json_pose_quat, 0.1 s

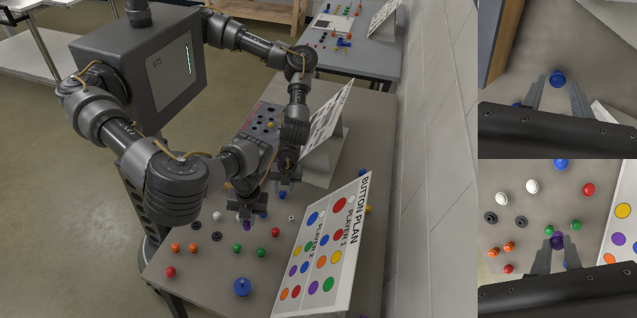R 460 -181 152, 0 1 -100, 96 28 0, 20. L 496 66 45, 0 0 -100, 95 31 0, 40. Base. Camera 664 -634 907, -32 63 -70, 90 44 -1
{"right": {"position": [0.460, -0.181, 0.152], "rotation": [0.003, -0.602, -0.799, -0.001], "gripper": 0.020}, "left": {"position": [0.496, 0.066, 0.045], "rotation": [0.003, -0.586, -0.810, -0.001], "gripper": 0.040}, "base": [0.000, 0.000, 0.000]}

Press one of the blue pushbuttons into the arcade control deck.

{"right": {"gripper": 0.000}, "left": {"position": [0.496, 0.066, 0.040], "rotation": [0.002, -0.586, -0.811, 0.000]}}
